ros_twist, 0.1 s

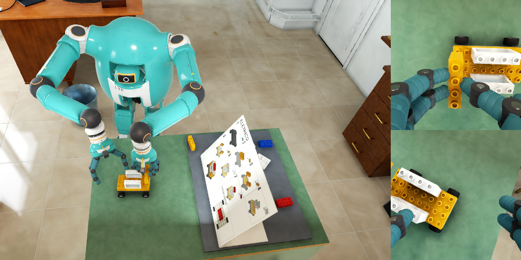R 619 24 979, 38 28 -88, 57 -82 -1, 99, tips 0 -59 145, 12 58 147, -12 58 147. L 604 156 985, 0 4 -100, 6 -100 -4, 9, tips 0 13 145, 12 -14 146, -12 -13 146. Base. Camera 1227 301 1964, -66 3 -75, -4 100 8

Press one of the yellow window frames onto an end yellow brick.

right_twist: {linear: {x: 0.001, y: -0.001, z: -0.029}, angular: {x: 0.00, y: 0.00, z: 0.00}}
right_gripper: {position: 0.100}
right_thumb: {thumb_x: 0.000, thumb_y: 0.000, thumb_z: 0.000}
right_index: {index_x: 0.000, index_y: 0.000, index_z: 0.000}
right_middle: {middle_x: 0.000, middle_y: 0.000, middle_z: 0.000}
left_twist: {linear: {x: 0.000, y: 0.000, z: -0.074}, angular: {x: 0.00, y: 0.00, z: 0.00}}
left_gripper: {position: 0.000}
left_thumb: {thumb_x: 0.000, thumb_y: 0.000, thumb_z: 0.000}
left_index: {index_x: 0.000, index_y: 0.000, index_z: 0.000}
left_middle: {middle_x: 0.000, middle_y: 0.000, middle_z: 0.000}
cmd_vel: {linear: {x: 0.000, y: 0.000}, angular: {z: 0.00}}
